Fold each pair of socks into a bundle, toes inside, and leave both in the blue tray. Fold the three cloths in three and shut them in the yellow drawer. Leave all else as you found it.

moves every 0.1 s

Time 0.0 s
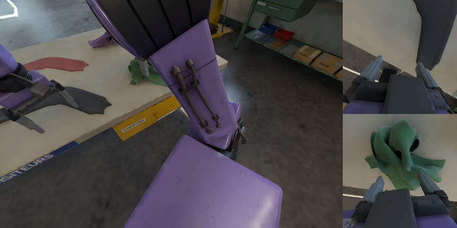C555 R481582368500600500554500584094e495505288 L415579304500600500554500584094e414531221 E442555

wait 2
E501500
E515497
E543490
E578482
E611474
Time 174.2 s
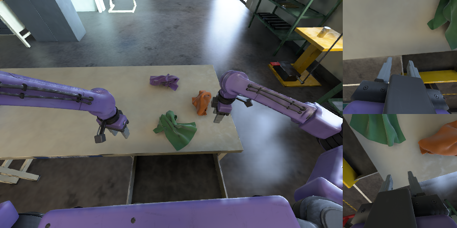C554 R554630339500600500511500599044e617577285 L446628315500600500596500473043e411513269 E497554

R486503507500474500500 L533507502500510499500e516505517
R486503507500474500500 L533507501500511500500e518505517
R486503507500474501500 L533507501500511500500
R486503507501473501500e490509509 L533507501500511500500
R486503506501473500500e489510509 L533507501500510499500
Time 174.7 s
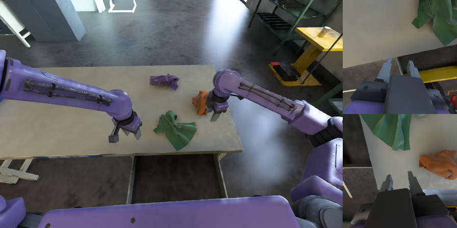C554 R548630342500600499476500597044e613580289 L459630316499600499592500460043e418514276 E497554

R486503505501473500500 L533507501500510499500
R486503505500474500500 L532508501500510499500
R486504506500474500500 L532508501501511500500
R486504506500474500500 L532508501500511500500
R486504505500473500500e489508508 L532508501500511500500
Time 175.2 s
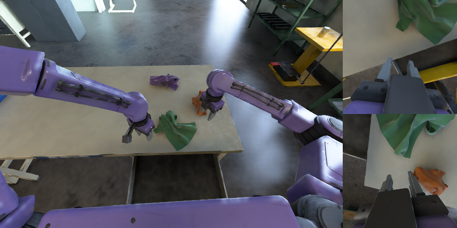C554 R544632344500600500447500585044e609583292 L470633316500600500586500449043e426517282 E497554

R486503505500473500500e488510508 L532508501500511499500
R485504504500473500500 L532508501500510499500
R483504504500473500500 L533509501500510499500
R483505504500474500500 L534510501500510500500
R482504504500474501500 L536511501500510500500e523514514
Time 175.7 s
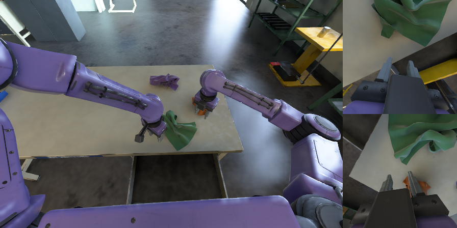C554 R537633346501600499418501558044e604586296 L484636317500600499577500437043e435521287 E497554

R482505504500474501500 L538512501500510500500
R483506504501473501500e486511506 L539513502501510499500
R483508503501473500500e485513506 L538514501501510499500
R484509502501473500500e486513505 L535516501500510499500
R485510502500473500500e487512504 L531517501500510499500e519523513
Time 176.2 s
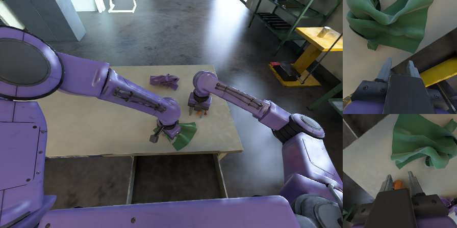C554 R531636347500600500403500526044e598590298 L498642317500600500568500427043e444527292 E497554

R487511502500473500500e488512503 L526519501500509500500e516523513
R489513502500474500500e489513501 L519521501500508500500
R491516501500475500500 L512522500500507500500
R494522500500479500500 L506524500
R496527500500484500500 L502525500
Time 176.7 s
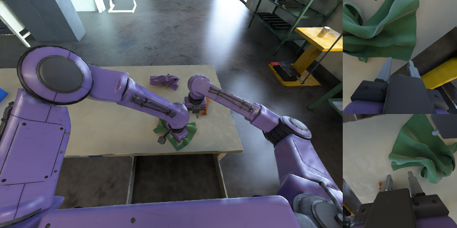C554 R527641348500600500400500495044e594595299 L505649317499600499561500421043e450536296 E497554

R498532499 L501523500501501499500
R499532500e497518493 L500519500
R500524500
R500514500 L500506500
hold
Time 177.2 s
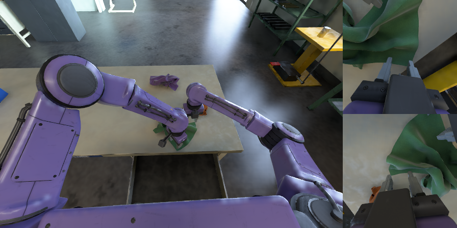C554 R526651348500600499401500484044e593600297 L505656317500600500560500420043e452539297 E497554

R499502499
hold
hold
R500502500 L500501499
R500511499501499501500 L500504499
R500520498 L500507499500500501500
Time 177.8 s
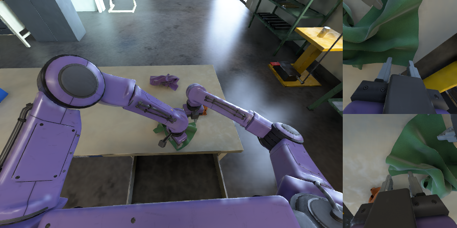C554 R526653348500600500401500484044e593601297 L505657318500600500560500420043e453540298 E497554

R501525497 L501507500
R501522497 L501507500
R501515498 L501505500
R500509499 L500505500
R500506499
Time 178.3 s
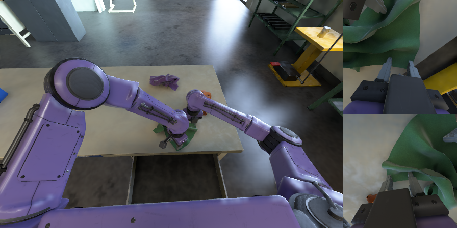C554 R526660347499600500401500483044e593603295 L506659317499600500560500420043e454541298 E497554

R500505500 L500503500
L500503500
R500504500 L500503500
L500504500
R500503500
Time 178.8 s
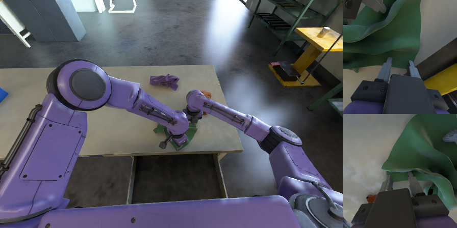C554 R526661348500600501401500483044e593603296 L506661318500600500560500420043e455542299 E497554

L500503500
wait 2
R500503500500500500492 L500503500500500500492
hold
R500503500500500500492 L500502501500500500492
L500502501500500500492
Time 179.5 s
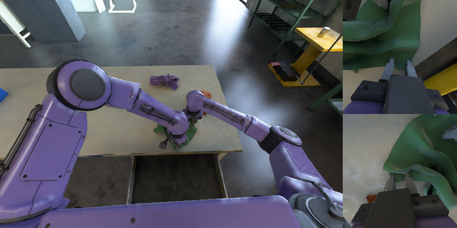C554 R526661348500600501401500483028e593603296 L506661318500600500560500420031e455542299 E497554

R500503500499500500492 L499502501500500500492
L499503501500500500492
R500503500499500500492 L499503500500500500492
L499502500500500501492
R500504500500500500495 L500502500500500501493
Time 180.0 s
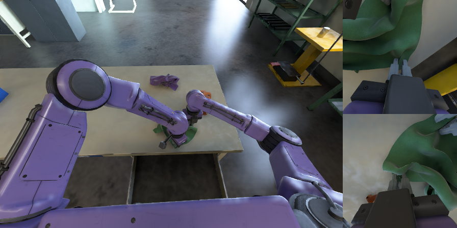C554 R526661348500600500401500483013e593603296 L506661318500600500559500420012e455542299 E497554

R500503500 L500503500500500501495
R500503500500500500496 L500503501500500500497
L499502501499500500497
R500503500500500500497
R500504500
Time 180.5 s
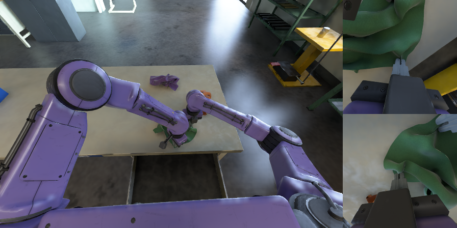C554 R526660348500600501401500483003e593603296 L506661318500600500559500420002e455542299 E497554

L500503501500500500500
R500503500
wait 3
R500504500
hold
hold
R500503500
hold
hold
R501491500499504500500 L497495501500501500500
R502478500499509500500 L494487503500502500500
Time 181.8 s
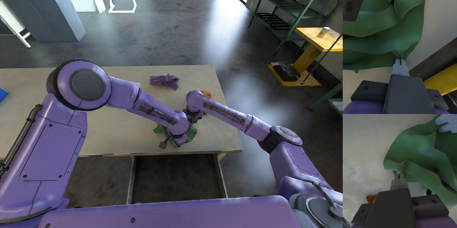C554 R526660347500600501401500483003e593603296 L506661318500600500559500419002e455542298 E497554

R502462499499516500500e507482506 L489474505500504500500
R502451497499521500500e508477507 L485463506500505500500
R502450496501524501500e509477506 L480457507501507500500
R501454496502525501500e509477505 L477456508502509501500
R500461495503526501500e510478503 L475458510503512501500
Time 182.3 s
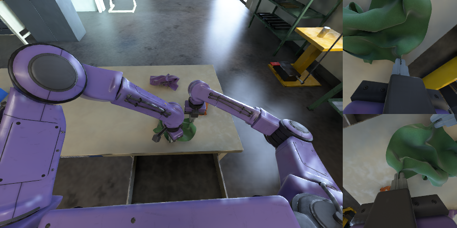C554 R527644346499600502400499509003e596595298 L500648320500600501553501416002e446533296 E497554

R500466495503526501500e509480502 L472459512504513501500
R499469494503527502500e508480502 L470460513505514501500
R498471494503527502500e506482502 L469460514506513501500
R497473493503527502500e505483502 L468460514506514502500
R498474494503526502500 L469460514505514502500
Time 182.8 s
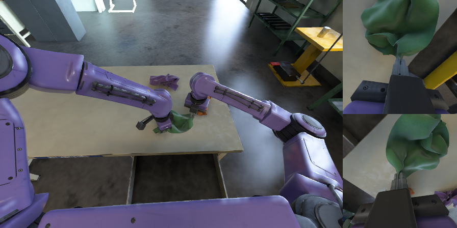C554 R527632344498600507410495542003e599588298 L489632325500600508538507408002e431524290 E497554

R498474494504526502500 L470460513505514502500
R498472494504526501500 L472459513505513502500
R496470494504526502500 L473458513507512502500e466488478
R496468495504526502500 L473456514508511502500e468489476
R495466495505526504500 L474455514509510503500e470489474
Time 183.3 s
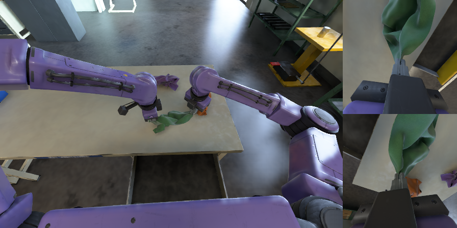C554 R525621342499599513429490570003e601580299 L478616330500599516521516404002e418519281 E497554

R493464496507525505500 L474455514510510503500e472490473
R492463495508525506500 L476454513510510503500e474491473
R491461495509524506500 L479453512510510503500e476492474
R490459495509525506500 L483452511510509503500e480493475
R490457496509524506500 L487451511510508503500e484493477
